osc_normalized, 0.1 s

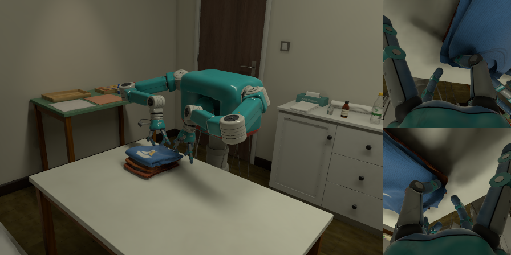R 345 -87 54, 9 22 -97, -100 1 -9, 29, tips 0 -24 124, 96 0 109, 0 19 123, -94 0 111. L 319 73 52, 15 -19 -97, 97 -19 18, 28, tips 0 21 123, 96 0 109, 0 -20 123, -96 0 109. Base. Camera 1164 1118 655, -62 -71 -33, -76 64 3

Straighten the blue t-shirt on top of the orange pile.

[-0.006, -0.004, 0.000, 0.000, 0.000, 0.000, 0.77, 0.000, 0.000, 0.000, 0.000, 0.000, 0.000, 0.000, 0.000, 0.000, 0.000, 0.000, 0.000, -0.010, -0.001, -0.002, 0.000, 0.000, 0.000, 0.81, 0.000, 0.000, 0.000, 0.000, 0.000, 0.000, 0.000, 0.000, 0.000, 0.000, 0.000, 0.000, 0.000, 0.000, 0.000]
